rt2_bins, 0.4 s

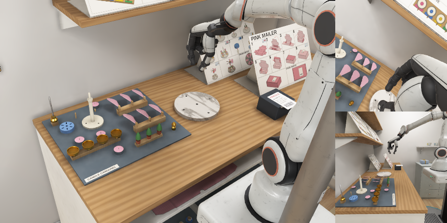R 556 -122 326, 5 3 -100, 100 -2 5, 13, tips 29 42 177, 30 90 178, 9 62 106, -14 57 97, -31 56 87. Base. Camera -215 617 898, 63 -49 -60, -59 -80 4

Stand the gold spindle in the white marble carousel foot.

0 183 195 118 132 123 126 231 128 128 128 128 128 128 128 128 128 128 128 128 128 128 128 128 128 128
